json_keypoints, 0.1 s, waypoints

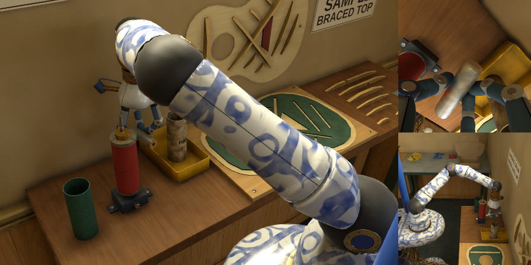R 592 71 132, 0 0 -100, 23 -97 0, 16, tips 0 -24 147, 7 10 142, -7 10 141. Base. Camera -116 426 706, 64 -49 -59, -59 -81 2
{"arm": {"points": [591.8, 70.8, 252.5, 588.1, 88.5, 132.5, 596.4, 53.1, 132.5], "thumb": [0.0, -24.2, 146.9], "index": [6.7, 10.2, 141.7], "middle": [-6.8, 10.1, 141.5]}, "base": [0.0, 0.0, 0.000]}

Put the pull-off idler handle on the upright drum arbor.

{"arm": {"points": [592.5, 71.2, 337.4, 590.0, 81.7, 217.4, 595.0, 60.5, 217.4], "thumb": [0.0, -2.9, 137.4], "index": [-2.7, -1.5, 134.3], "middle": [1.9, -1.6, 134.7]}, "base": [0.3, 0.9, 0.000]}
